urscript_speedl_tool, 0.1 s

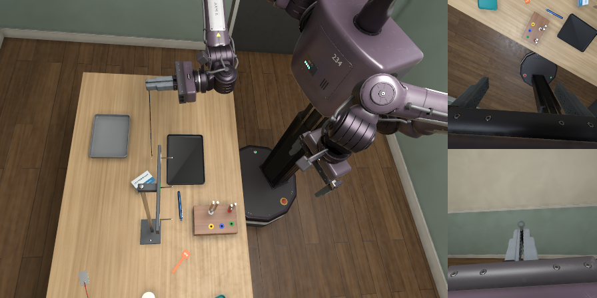R -92 700 528, -98 7 -16, -16 -1 99, 4. L 315 660 281, 0 100 0, -45 0 89, 110. Base. Camera 1298, 14 89 44, 99 -16 0

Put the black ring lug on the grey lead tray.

speedl(in_tool([0.006, 0.199, 0.117, 0.08, -0.06, -0.01]), a=5) # right
rq_move(255) # right
speedl(in_tool([0.000, 0.000, 0.000, 0.00, 0.00, 0.00]), a=5) # left
rq_move(0) # left
set_base([0.000, 0.000, 0.00])
